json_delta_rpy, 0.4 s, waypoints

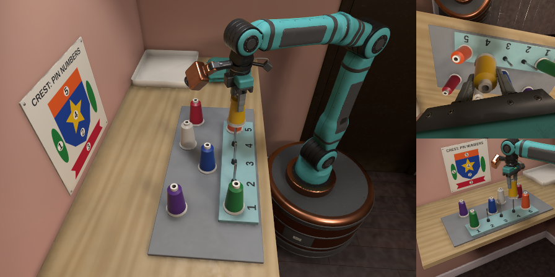R 569 79 220, 0 0 -100, 0 100 0, 46. Camera 900 783 787, -23 -69 -69, -95 31 0

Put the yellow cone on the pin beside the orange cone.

{"arm": {"position": {"x": 0.5, "y": 1.7, "z": -56.5}, "grip": 0.36}}
